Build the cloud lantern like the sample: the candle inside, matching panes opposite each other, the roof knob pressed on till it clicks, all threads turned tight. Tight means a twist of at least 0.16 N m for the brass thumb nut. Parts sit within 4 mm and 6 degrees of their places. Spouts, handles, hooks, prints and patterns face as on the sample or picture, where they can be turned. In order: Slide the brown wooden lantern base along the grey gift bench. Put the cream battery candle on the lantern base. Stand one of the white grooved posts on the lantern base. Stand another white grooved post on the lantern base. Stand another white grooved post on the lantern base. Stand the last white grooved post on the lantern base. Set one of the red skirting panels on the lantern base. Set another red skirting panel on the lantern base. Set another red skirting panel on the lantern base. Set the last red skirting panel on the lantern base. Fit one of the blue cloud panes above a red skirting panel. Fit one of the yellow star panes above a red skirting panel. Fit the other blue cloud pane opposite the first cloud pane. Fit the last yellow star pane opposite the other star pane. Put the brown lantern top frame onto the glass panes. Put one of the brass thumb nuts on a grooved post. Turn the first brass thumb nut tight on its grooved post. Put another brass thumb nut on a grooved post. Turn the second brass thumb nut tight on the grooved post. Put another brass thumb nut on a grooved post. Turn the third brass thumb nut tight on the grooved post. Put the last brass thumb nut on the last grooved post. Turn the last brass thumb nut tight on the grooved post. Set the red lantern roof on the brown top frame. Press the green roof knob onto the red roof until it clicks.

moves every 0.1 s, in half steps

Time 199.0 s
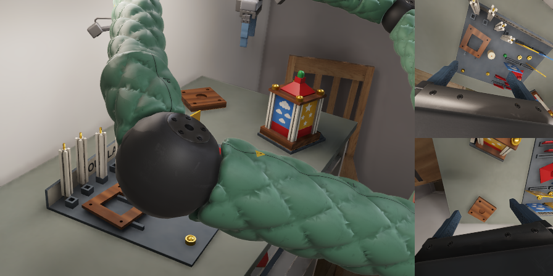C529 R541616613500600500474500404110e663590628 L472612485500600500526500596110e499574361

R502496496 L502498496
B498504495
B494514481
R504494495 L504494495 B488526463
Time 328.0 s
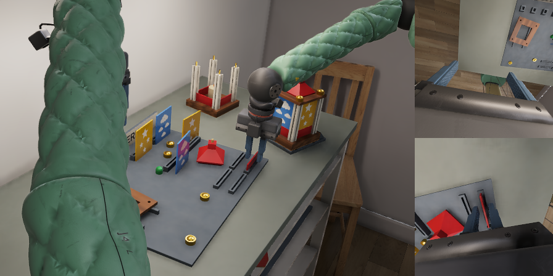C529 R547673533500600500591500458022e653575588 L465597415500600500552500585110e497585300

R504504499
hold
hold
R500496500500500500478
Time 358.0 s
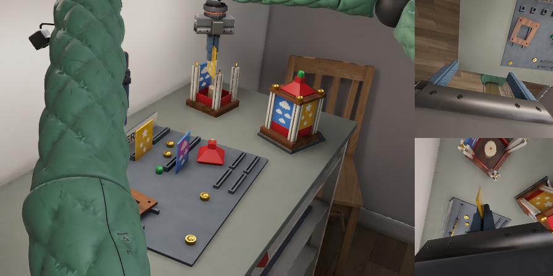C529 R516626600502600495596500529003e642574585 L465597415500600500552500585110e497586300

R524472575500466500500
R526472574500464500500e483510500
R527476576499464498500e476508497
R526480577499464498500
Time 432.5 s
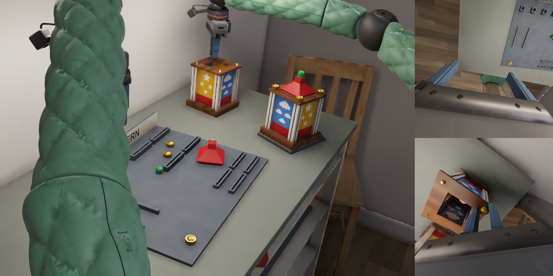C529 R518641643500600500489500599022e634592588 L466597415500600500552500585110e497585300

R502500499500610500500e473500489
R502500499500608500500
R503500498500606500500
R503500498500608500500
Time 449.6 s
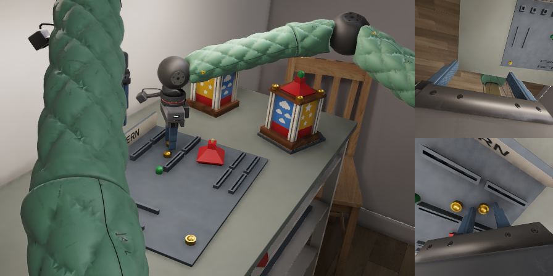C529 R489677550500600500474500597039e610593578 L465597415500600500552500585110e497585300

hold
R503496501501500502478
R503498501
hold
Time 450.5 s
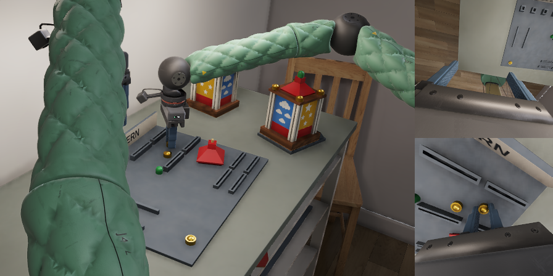C529 R489677550500600500474500597022e611593579 L465597415500600500552500585110e497585300

hold
R503496501
R503490501500498500500
R504480502500494500500
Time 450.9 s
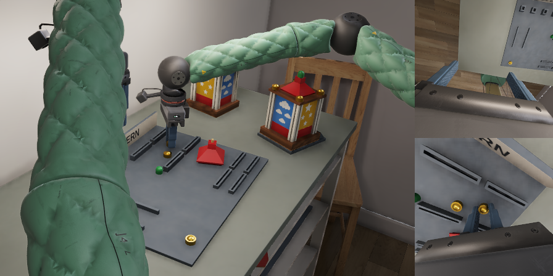C529 R489676550500600500473500596022e611593579 L465597415500600500552500585110e497585300

R506466508500486500500
R505456514500478500500
R507454522500472500500
R509456528500466500500
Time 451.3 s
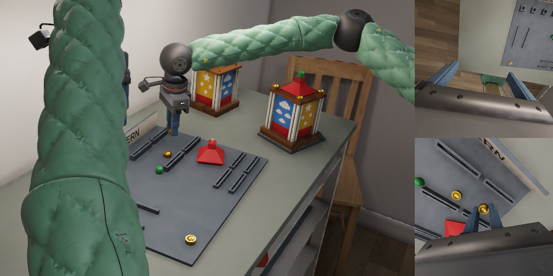C529 R490667554500600500456500590022e613591579 L465597414500600500552500585110e497585300

R510458532500464500500
R509456538500462500500e500500500
R510460539500462500500e500500500
R510462537500464500500
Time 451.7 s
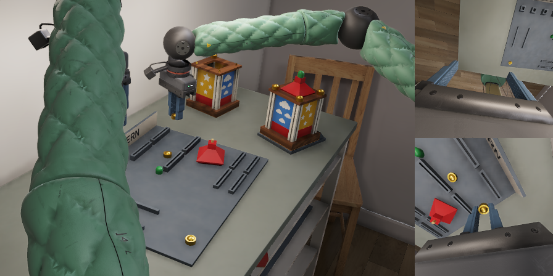C529 R491659562500600500432500573022e617589581 L465597415500600500552500585110e497585300

R510464537500464500500
R511464541500464500500
R512466543500464500500
R512466543500462500500
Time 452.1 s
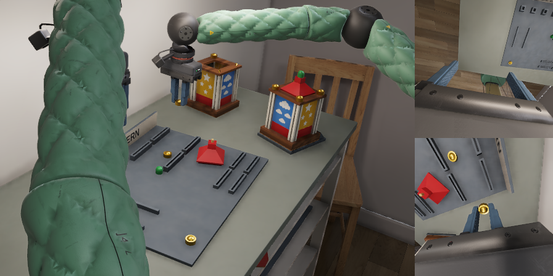C529 R493652571500600500414500552022e620589582 L465597415500600500552500585110e497585300

R511464541500462500500e496500498
R511464541500464500500e495498496
R511466541501464502500
R512468543501464502500
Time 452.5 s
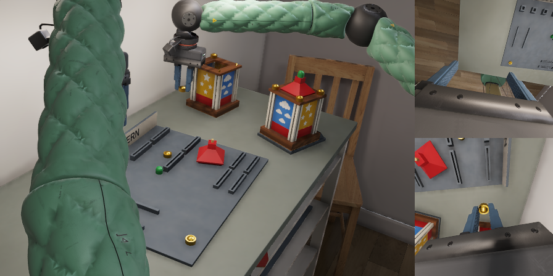C529 R495645580500600500403500526022e623587583 L465597414500600500552500585110e497586300

R513468544500464500500
R511468545500464500500
R510470544500462500500
R510468544500462500500
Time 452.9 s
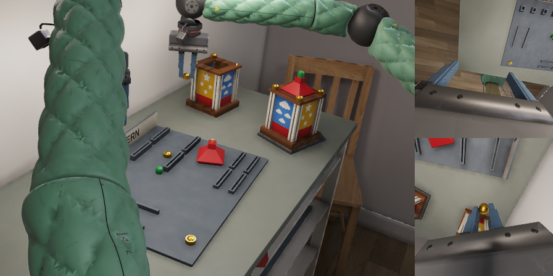C529 R497638590500600499400500494022e625587584 L465597415500600500552500585110e497586300

R512470543500464500500
R513470547502464499500
R511472545501464502500
R511472545501462502500e484500494
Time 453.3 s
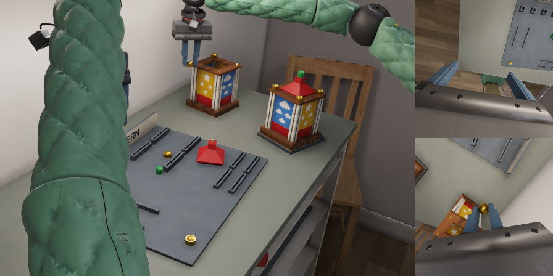C529 R499633599500600500405500470022e625587584 L465597415500600500552500585110e497586300

R514474546500462500500
R513474544500464500500
R513476547500464500500
R513478547500464500500
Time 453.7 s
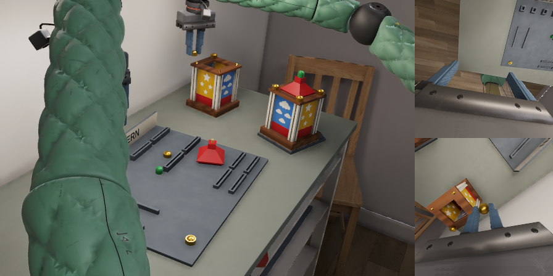C529 R501627610500600499417500444022e625586584 L465597415500600500552500585110e497585300

R513480547500464500500
R512482550503464501500
R512488550503462501500
R513496544500464500500
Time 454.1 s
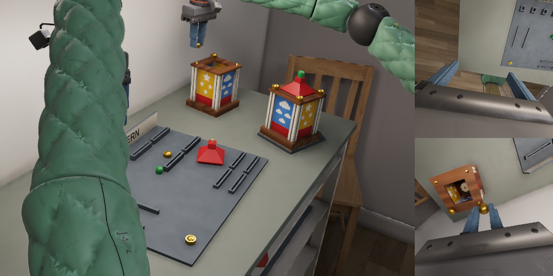C529 R503625621500600500436500423022e625587584 L466597415500600500552500585110e497585300

R511510534500470500500
R507522524500478500500
R505524514500486500500
R503520505
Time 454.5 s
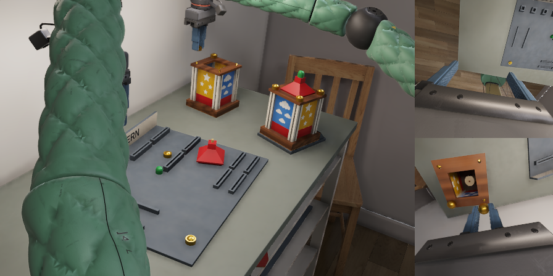C529 R504630625500600499448500415022e624590584 L465597415500600500552500585110e497585300

R504508499
hold
R503496498
hold
R502498499500498500500
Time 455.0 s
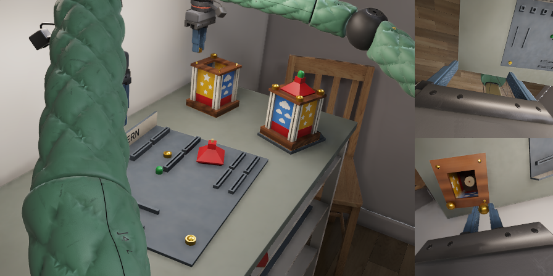C529 R504631625500600500448500415022e624590585 L466597415500600500552500585110e497585300

hold
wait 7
R503496498
hold
hold
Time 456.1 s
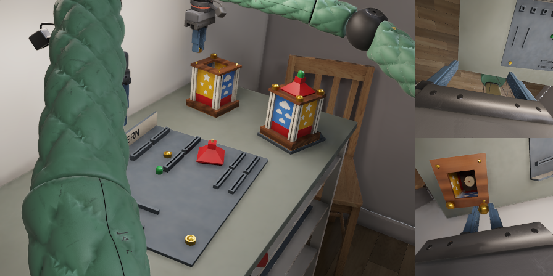C529 R504631625500600500448500414022e624590585 L466597415500600500552500585110e497585300

hold
R502504499
R502514499
R502526499
R502532499e479516495
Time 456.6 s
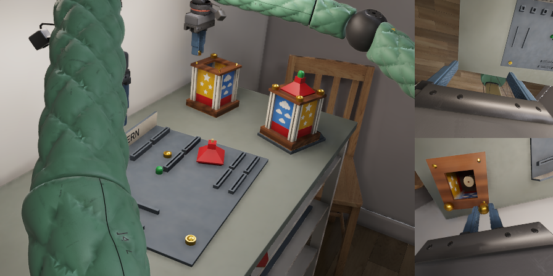C529 R504634625500600500448500414022e624592585 L465597415500600500552500585110e497585300

R502530499
R503520498
R503514498
R502510499
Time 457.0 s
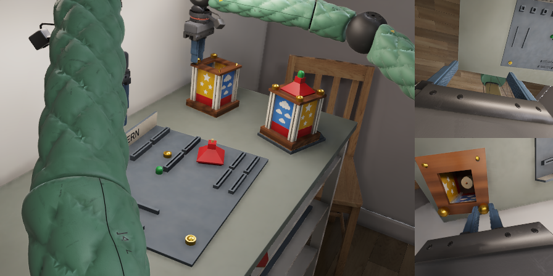C529 R504639625500600500448500414022e625593586 L466597415500600500552500585110e497585300

hold
hold
hold
R504498499501546502500
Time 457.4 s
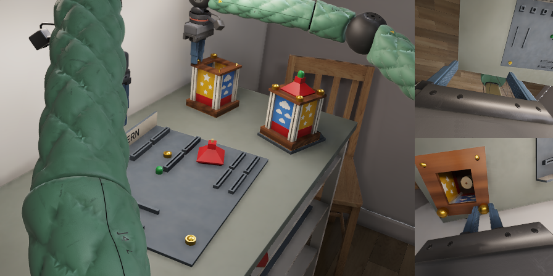C529 R504640625500600500444500417022e625594586 L466597415500600500552500585110e497585300

R504498499500592500500
R503498501500606500500
R502498499500608500500e476500490
R503498498500608500500
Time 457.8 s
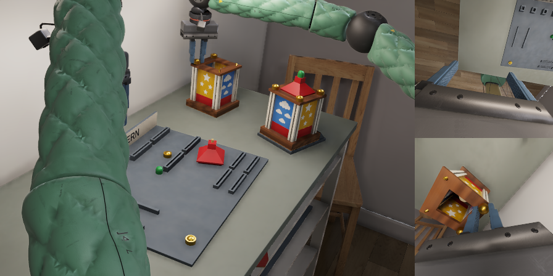C529 R504640625500600500402500482022e625593586 L466597415500600500552500585110e497585300

R504498499500610500500
R504498499500608500500
R504498499500606500500e476498490
R504498499500608500500
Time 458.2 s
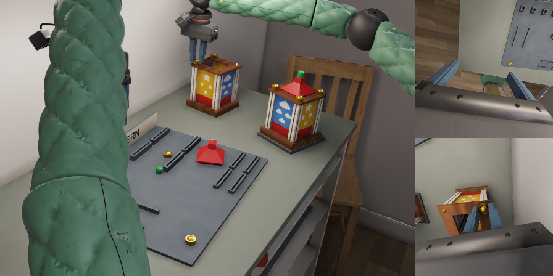C529 R504640625500600500419500559022e626591585 L466597415500600500552500585110e497585300

R504498499500608500500
R504498499500610500500
R504498499500608500500e473498489
R503498498500608500500
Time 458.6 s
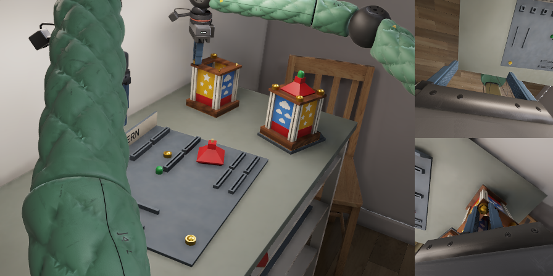C529 R504640625500600500488500599022e626589585 L466597415500600500552500585110e497585300

R503498498498608501500
R502498499497608499500e472498487
R502498499497608499500
R503498498500608500500
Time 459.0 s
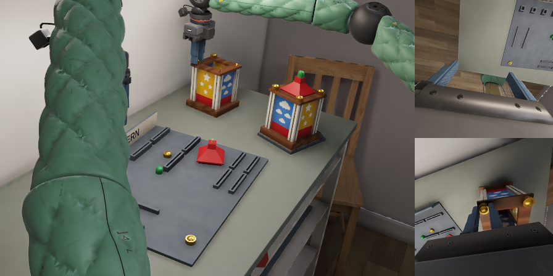C529 R504641625500600500565500576022e625586584 L466597415500600500552500585110e497585300

R503498498500610500500
R502498499498606501500
R502498499498610501500e472498487
R502498499500606500500
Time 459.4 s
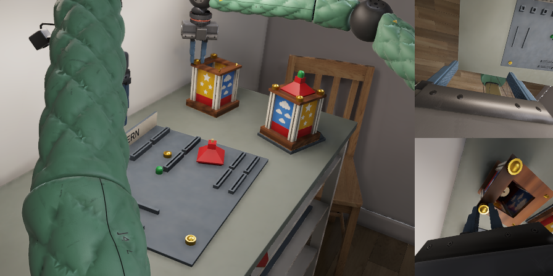C529 R504641624500600500600500495022e625583583 L466597415500600500552500585110e497586300

R502498499500608500500
R502498499498610501500
R502498499498606501500e472498487
R503500501500608500500
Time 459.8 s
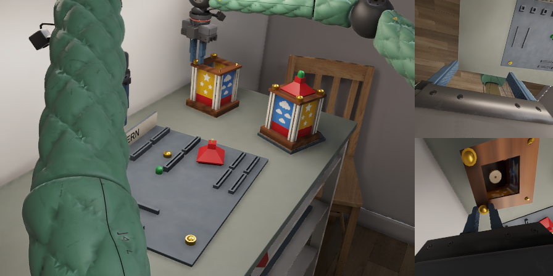C529 R504641624500600500572500431022e625581582 L466597415500600500552500585110e497586300

R503500501500608500500
R503500501500608500500
R503500501500600500500
R503500501500564500500
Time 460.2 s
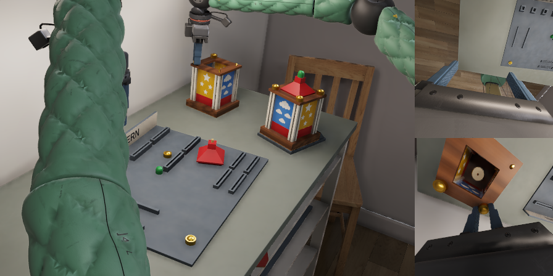C529 R504641625500600500505500400022e624578580 L465597415500600500552500585110e497586300

R503498498500524500500
hold
hold
R504500499499454498511e474516494
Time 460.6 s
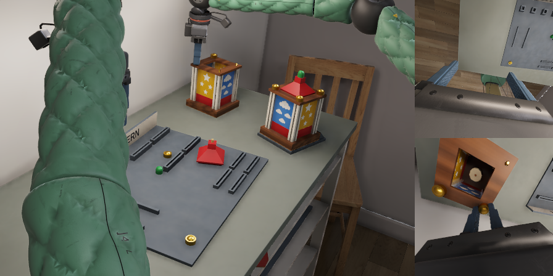C529 R504641624500600500505500400022e624577580 L465597415500600500552500585110e497586300

R504500499499408498500
R503498501500390500500
R503498501500392500500
R504496499500392500500
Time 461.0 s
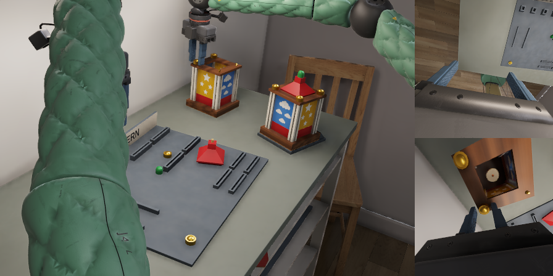C529 R503641624500600500576500435033e624580581 L465597415500600500552500585110e497586300

R504496499500392500500
R503498501500392500500e476522497
R503498501500392500500
R503496498500392500500
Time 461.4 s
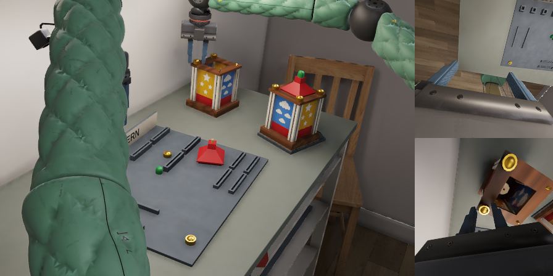C529 R504641625500600500599500512033e625583583 L465597415500600500552500585110e497585300

R504498499500392500500
R503498501498394501500
R502498499498394501500e479520495
R502496499501392502500
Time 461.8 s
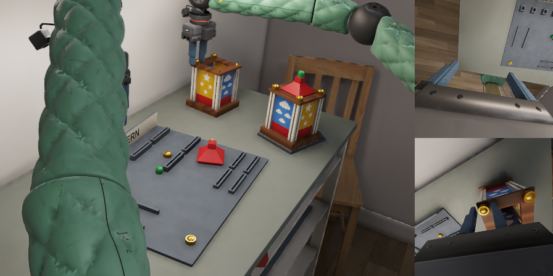C529 R504641625500600500551500586033e625586584 L465597415500600500552500585110e497585300

R503496498501390502500
R504498499500390500500
R504498499500390500500
R503496501500390500500e474516494
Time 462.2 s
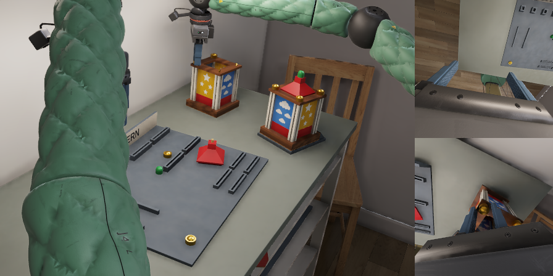C529 R504641625500600500482500598033e626589585 L465597415500600500552500585110e497585300

R503498501500392500500
R502496499500390500500
R503498498500394500500
R504498499500390500500e477516494
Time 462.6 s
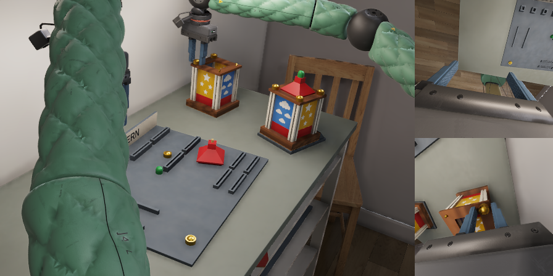C529 R504641624500600500415500553033e625591585 L465597415500600500552500585110e497585300

R503498501500390500500
R502496499500392500500
R503498498500392500500
R503496501500392500500
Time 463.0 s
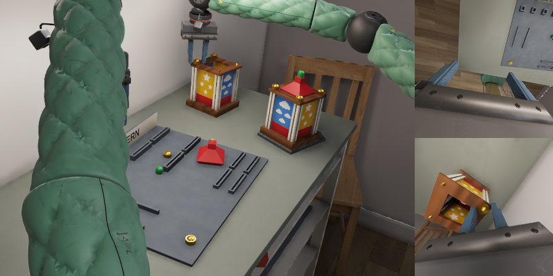C529 R504641625500600500404500473033e626593586 L465597415500600500552500585110e497585300

R503498501500394500500e476512492
R503498498500394500500
R503496498500398500500
R503498501500438500500
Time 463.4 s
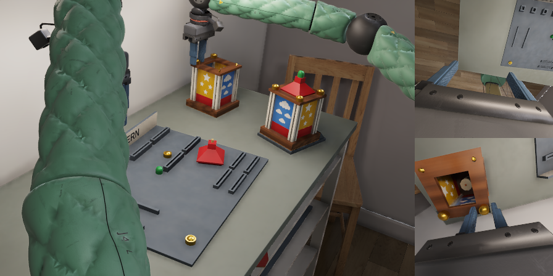C529 R504641625500600500448500415033e626594586 L466597415500600500552500585110e497585300

R503498501500478500500
hold
hold
R502496499500548500484
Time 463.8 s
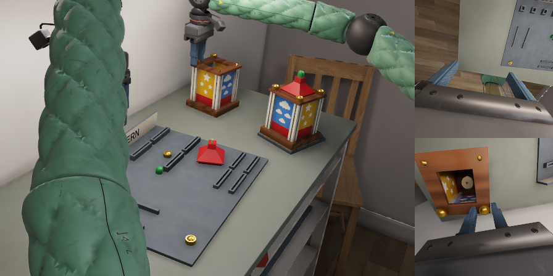C529 R504641625500600500447500415033e626595586 L465597415500600500552500585110e497585300

R502496499500592500500e478500489
R503496498500606500500
R503496498500610500500
R504496499500608500500
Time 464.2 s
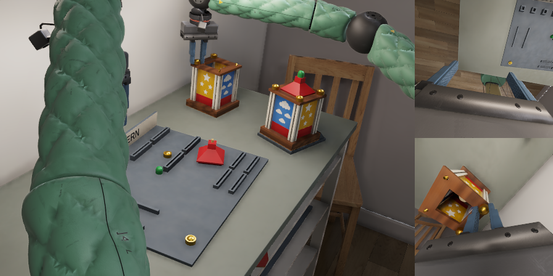C529 R504641625500600500402500479022e625593586 L465597415500600500552500585110e497585300

R504496499500608500494e481498489
R503496498500610500500
R503496498500602500500
R502496499500580500500
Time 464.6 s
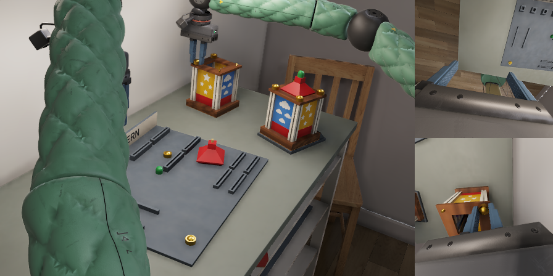C529 R504641624500600500416500554022e626591586 L466597415500600500552500585110e497585300

R503496501500550500500
R504496499500538500500
R504496499500536500500
R503496498500536500500e473498489
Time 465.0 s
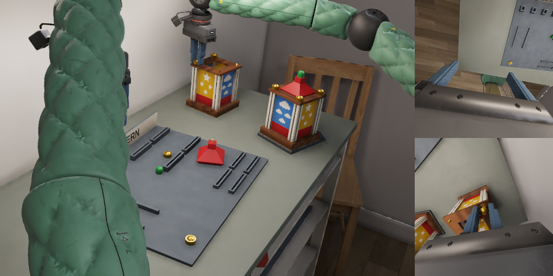C529 R504641625500600500435500576022e626591585 L465597415500600500552500585110e497585300

R502496499500542500500
R502496499500566500500
R503496498500594500500
R503496498500604500500
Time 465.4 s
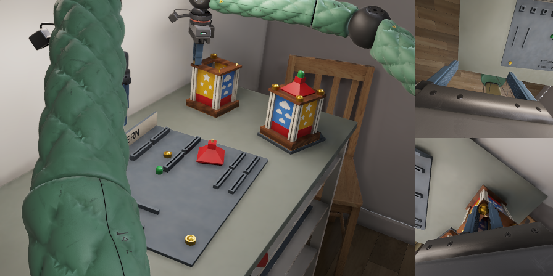C529 R504641624500600500487500599022e626589585 L465597415500600500552500585110e497585300

R503496501500602500500
R503496501499578498500
R503496498500550500500e473500489
R503496498500538500500
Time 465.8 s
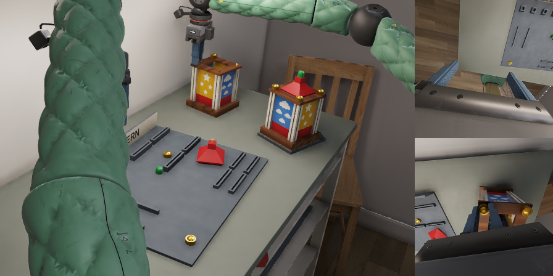C529 R504641624500600500539500592022e626587584 L465597415500600500552500585110e497586300

R504496499500536500500
R504496499500536500500
R502496499500540500500
R502496499499566498500
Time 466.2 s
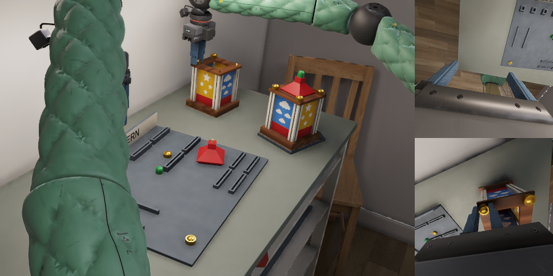C529 R504641625500600500572500570022e625586584 L466597415500600500552500585110e497586300

R502496499499594498500
R503496498500608500500e475496488
R503498498500606500500
R504498499500606500500
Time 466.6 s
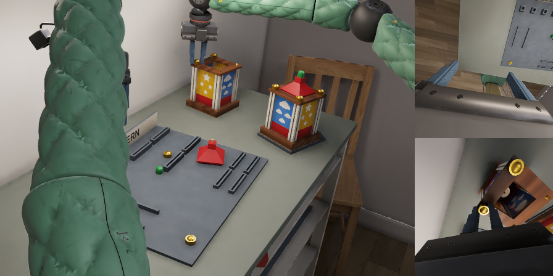C529 R504641624500600500600500506022e625584583 L466597415500600500552500585110e497585300

R503498501500608500500
R503498501498610501500e469496487
R502498499500608500500
R503498498500606500500
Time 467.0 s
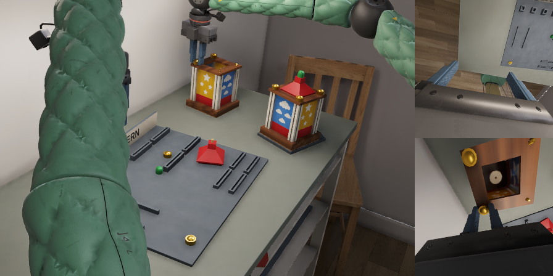C529 R504641624500600501572500431022e624581582 L466597415500600500552500585110e497586300

R504498499498610501500
R503498501498608501500
R503498501500600500500
R502498499500564500500
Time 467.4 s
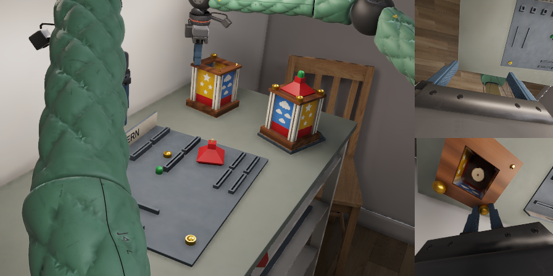C529 R504641625500600500505500400022e624578581 L465597415500600500552500585110e497586300

hold
hold
hold
R504496499498454501511e478514496
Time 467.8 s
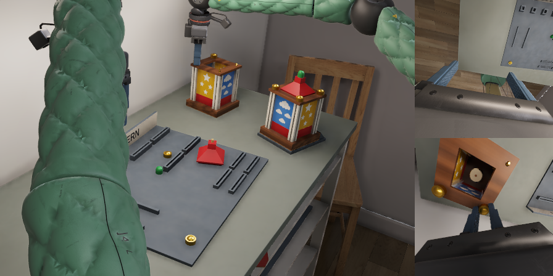C529 R504641625500600500506500400022e624578580 L465597415500600500552500585110e497586300

R504496499498410501500
R503496498500394500500
R503496498500392500500
R503498501500392500500
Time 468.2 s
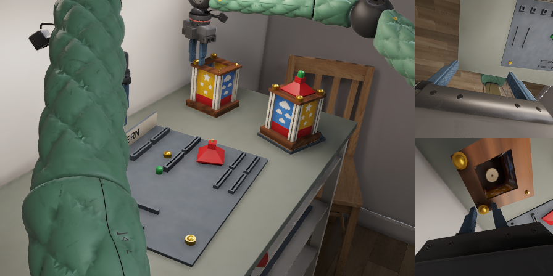C529 R504641624500600500576500435033e625580582 L465597415500600500552500585110e497585300

R504498502500390500500
R503498501500390500500e478522496
R503496501500392500500
R503496498500392500500
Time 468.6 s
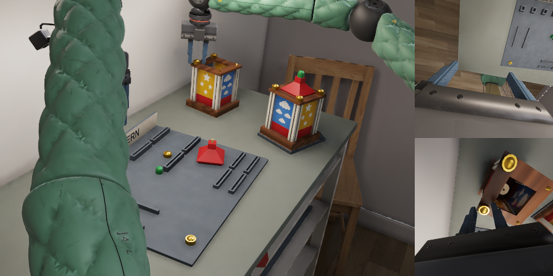C529 R504641625500600500599500511033e625583583 L465597415500600500552500585110e497586300

R503498498500392500500
R502498499500390500500
R502496499498390501500e478520496
R504496499498392501500
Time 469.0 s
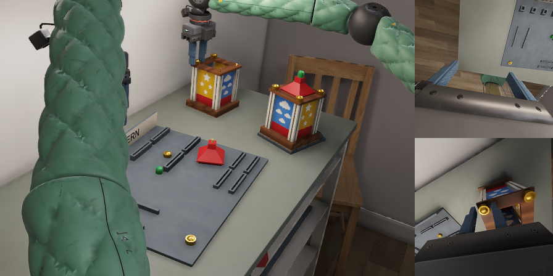C529 R504641625500600499559500581033e625586584 L465597415500600500552500585110e497585300

R504496499501390502500
R502498499501394502500
R503498501500392500500
R503498501500390500500e476516492
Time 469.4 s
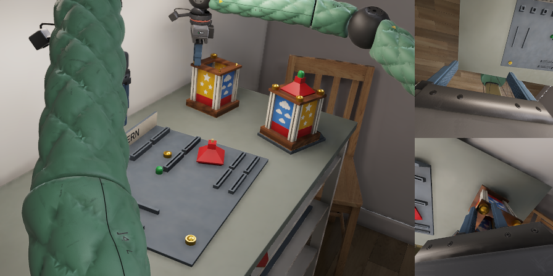C529 R504641625500600500481500598033e625589585 L465597415500600500552500585110e497585300

R502496499500394500500
R503494498500394500500
R504496499500392500500
R504500499500390500500
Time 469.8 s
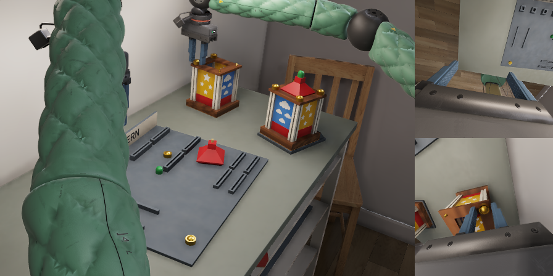C529 R504641625500600500415500553033e626591585 L466597415500600500552500585110e497586300

R502498499500394500500e478514493
R503496501500392500500
R502496499500390500500
R502498499500394500500
